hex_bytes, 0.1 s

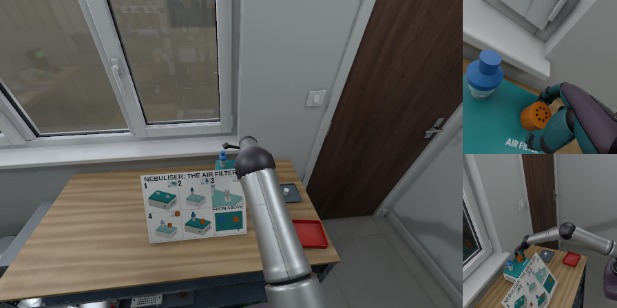R 71 717 779, -1 100 -2, 15 2 99, 56, tips 15 11 124, 24 82 126, 6 83 126, -10 40 64, -21 39 58. Base. Camera 1694, 0 64 77, 100 0 0

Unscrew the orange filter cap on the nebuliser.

8077FE7F77F1801A496BB800800800800800800800800800800800800800800800800800800
